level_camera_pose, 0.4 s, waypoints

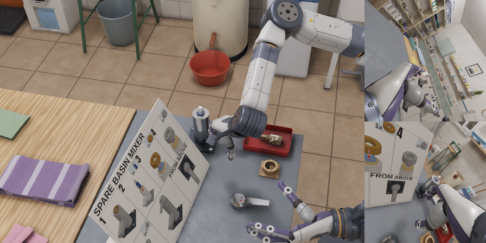R 42 1068 886, 0 100 0, -48 0 88, 67, tips 15 6 124, 23 88 126, 6 88 125, -10 40 66, -21 39 59. L 122 882 559, -77 -15 61, 63 -18 75, 96, tips 15 12 123, 21 -106 124, 4 -106 125, -13 -107 122, -28 -104 102. Camera 1218, -5 73 68, 100 7 0
R511767471500600500452500588067t500500500i500500500m500500500r500500500l500500500 L530720390423485561563482575096t500500500i500500500m500500500r500500500l500500500

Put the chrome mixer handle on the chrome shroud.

R521791447500600500483500598068i500501500l501500499 L531720390423485562563482575096
